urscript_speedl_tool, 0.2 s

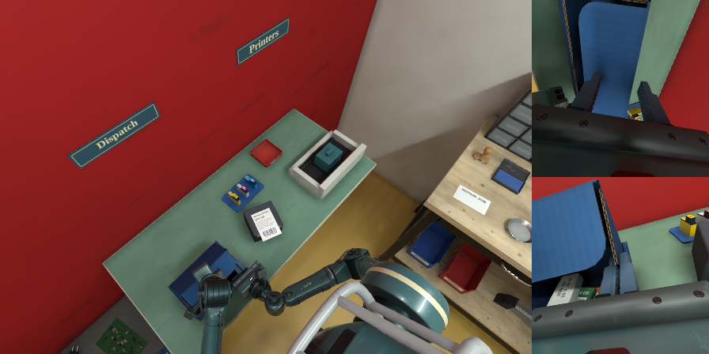R -115 1040 303, -71 13 70, 70 2 71, 2. L -181 959 225, -31 87 38, -56 -48 67, 53. Base. Camera 1141, 0 85 52, 100 0 0

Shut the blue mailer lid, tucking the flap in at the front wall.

speedl(in_tool([0.000, 0.000, 0.000, 0.00, 0.00, 0.00]), a=5) # right
rq_move(246) # right
speedl(in_tool([-0.002, -0.001, 0.048, 0.36, -0.02, -0.02]), a=5) # left
rq_move(132) # left
set_base([0.000, 0.000, 0.00])
